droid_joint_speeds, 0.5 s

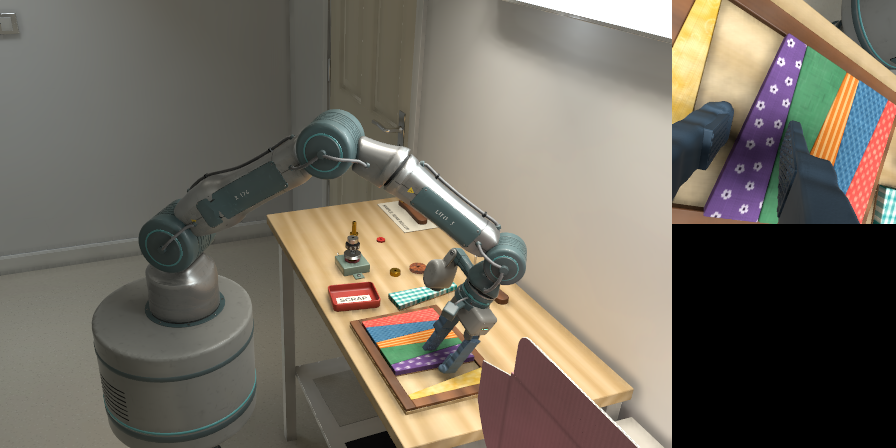R joints 61 49 76 0 83 -45, 299 -482 39, -23 39 -89, 30 90 32, 44. Torso joints 137. Base. Camera -595 -1108 844, 63 64 -45, 72 -70 1

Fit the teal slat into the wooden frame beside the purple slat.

[-0.02, -0.07, 0.03, 0.01, 0.02, 0.01, 0.51, 0.000, 0.000, 0.000, 0.000]
